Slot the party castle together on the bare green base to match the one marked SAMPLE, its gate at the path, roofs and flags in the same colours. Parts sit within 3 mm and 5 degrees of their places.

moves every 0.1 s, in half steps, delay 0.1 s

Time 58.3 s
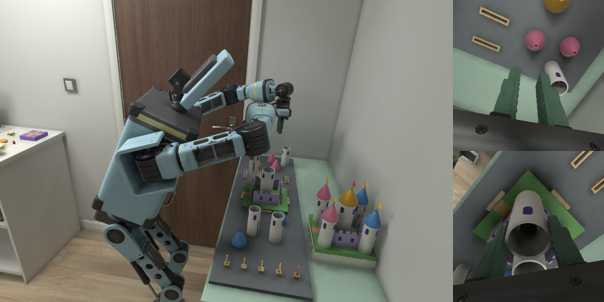C524 R538629540501600499566500575043e525575463 L573613591501600499497501600019e508576629

hold
hold
hold
R502502500
R502506498498502500500
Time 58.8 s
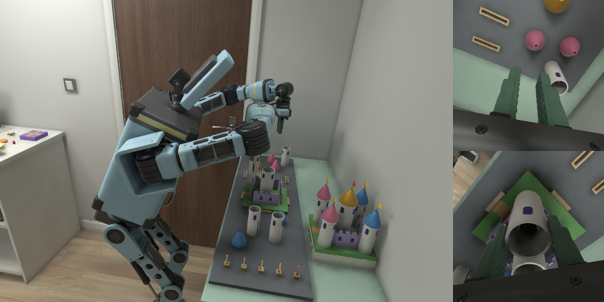C524 R538629540501600500566500576043e525575463 L573612591501600499497501600019e508576629

R502510498
R502512500
R500510500
R500510500
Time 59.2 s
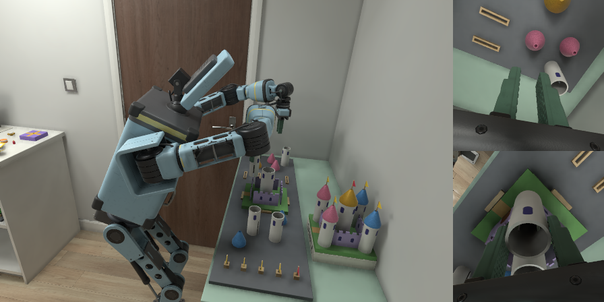C524 R538632539501600499566500575043e525576464 L573612591501600499497501600019e508576629

R500510500
R500510500
R500510500
R500510500
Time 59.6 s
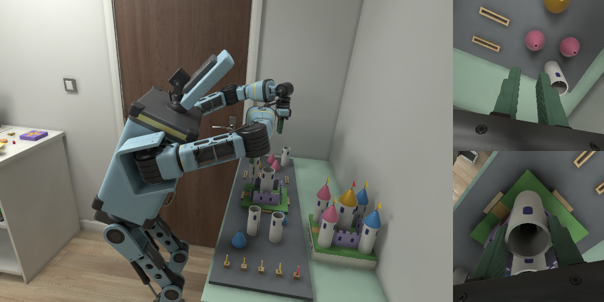C524 R538634539501600499566500575043e526577463 L573612591501600499497501600019e508576629

R500510500
R500510500
R500510500
R500510500
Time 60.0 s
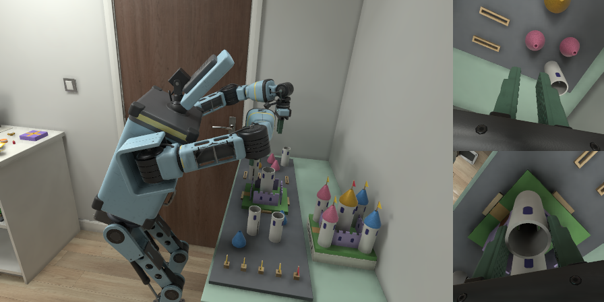C524 R538636539501600499566500575043e526578463 L573612591501600499497501600019e508576629

R500510500
R500510500
R500510500
R500510500
